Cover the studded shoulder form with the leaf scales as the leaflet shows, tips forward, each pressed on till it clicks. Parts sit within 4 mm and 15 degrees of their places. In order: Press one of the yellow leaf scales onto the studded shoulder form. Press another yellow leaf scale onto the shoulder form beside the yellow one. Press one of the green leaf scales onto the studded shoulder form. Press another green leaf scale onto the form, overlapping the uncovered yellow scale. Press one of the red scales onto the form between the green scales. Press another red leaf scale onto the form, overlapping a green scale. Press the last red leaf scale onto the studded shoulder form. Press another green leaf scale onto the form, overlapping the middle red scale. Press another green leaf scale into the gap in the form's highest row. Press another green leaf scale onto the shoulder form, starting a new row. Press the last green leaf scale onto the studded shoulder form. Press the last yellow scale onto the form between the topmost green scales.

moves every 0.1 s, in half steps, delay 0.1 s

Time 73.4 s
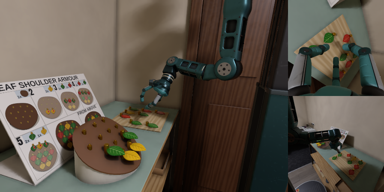C513 R509561477443580520490470595042t500471652i525515653m474515653e583509432

R535520607
R533520604499502498500
R533524604
R532526602501502497500
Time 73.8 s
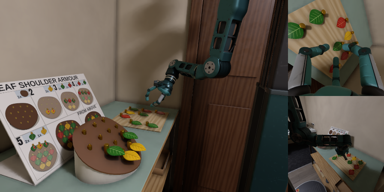C513 R516565498443580519491471595042t500471652i525515653m474515653e576507445

R530528596501502497500
R528530585
R523534564
R516536545501502497500
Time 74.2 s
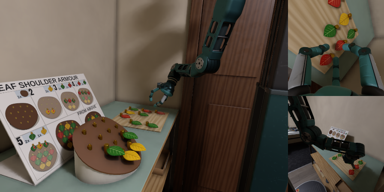C513 R522571515444580519491471595042t500471652i525515653m474515653e573503461

R508532521
R503522508
R500512500
hold
